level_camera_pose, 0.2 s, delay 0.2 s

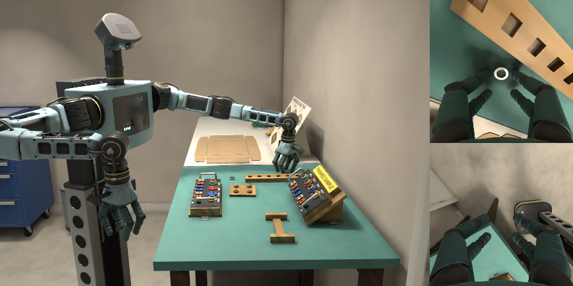R -246 450 844, 0 100 0, -85 0 53, 38, tips 18 -27 131, 19 27 131, -19 26 131, -19 -26 131. L 294 540 1532, -6 99 9, -83 0 -56, 32, tips 18 24 131, 19 -24 131, -19 -24 131, -19 24 131. Base. Camera 561, -1 26 97, 100 3 0
R438612461500600500415500553038t500500500i500500500m500500500r500500500 L574635633494599509417500444032t500500500i500500500m500500500r500500500 B500500500

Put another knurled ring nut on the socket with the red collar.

Ri500501500 L574636633495599509417501444032i500499500
